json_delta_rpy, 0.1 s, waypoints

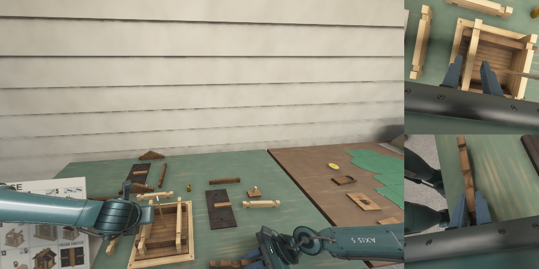R 274 -175 20, 6 71 -70, 100 -9 -1, 13. L 413 163 111, 48 0 -88, -1 -100 0, 32. Base. Head -7 30. Camera 119 -11 602, 86 -10 -49, -12 -99 0

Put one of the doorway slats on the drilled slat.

{"right": {"position": {"x": 0.2, "y": 2.0, "z": 8.0}, "rotation": {"roll": -0.3, "pitch": 0.2, "yaw": 0.2}, "grip": 0.00}, "left": {"position": {"x": 0.0, "y": 0.0, "z": 15.0}, "rotation": {"roll": -0.5, "pitch": 0.1, "yaw": -0.5}}, "base": {"forward": 0.0, "left": -0.1, "turn_left": 0.0}}
